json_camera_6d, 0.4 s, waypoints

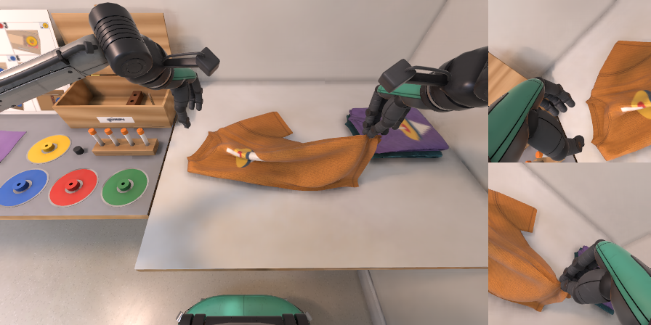R 257 -64 421, 1 61 80, 0 -80 61, 0, tips 15 44 124, 22 51 126, 4 50 126, -12 47 122, -28 49 110. L -119 -112 474, 0 60 80, -16 79 -59, 47, tips 14 -16 123, 22 -77 126, 4 -77 125, -13 -78 122, -28 -79 109. Base. Head 0 45. Camera 478, 0 -61 -79
{"right": {"position": [0.257, -0.064, 0.421], "rotation": [-1.000, 0.005, 0.006, 0.000, -0.796, 0.605], "gripper": 0.000, "thumb": [0.015, 0.044, 0.124], "index": [0.022, 0.051, 0.126], "middle": [0.004, 0.050, 0.126], "ring": [-0.012, 0.047, 0.122], "little": [-0.028, 0.049, 0.110]}, "left": {"position": [-0.119, -0.112, 0.474], "rotation": [0.988, 0.124, -0.096, -0.157, 0.789, -0.594], "gripper": 0.047, "thumb": [0.014, -0.016, 0.123], "index": [0.022, -0.077, 0.126], "middle": [0.004, -0.077, 0.125], "ring": [-0.013, -0.078, 0.122], "little": [-0.028, -0.079, 0.109]}, "base": [0.000, 0.000, 0.000], "head": [-0.001, 0.780]}

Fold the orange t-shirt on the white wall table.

{"right": {"position": [0.257, -0.064, 0.421], "rotation": [-1.000, 0.005, 0.005, -0.001, -0.796, 0.605], "gripper": 0.000, "thumb": [0.020, 0.078, 0.103], "index": [0.019, 0.030, 0.115], "middle": [0.005, 0.038, 0.119], "ring": [-0.012, 0.047, 0.122], "little": [-0.028, 0.050, 0.109]}, "left": {"position": [-0.088, -0.133, 0.517], "rotation": [0.955, 0.237, -0.180, -0.298, 0.769, -0.565], "gripper": 0.047, "thumb": [0.014, -0.016, 0.124], "index": [0.021, -0.078, 0.126], "middle": [0.004, -0.078, 0.125], "ring": [-0.013, -0.078, 0.122], "little": [-0.028, -0.079, 0.110]}, "base": [0.000, 0.000, 0.000], "head": [-0.003, 0.779]}
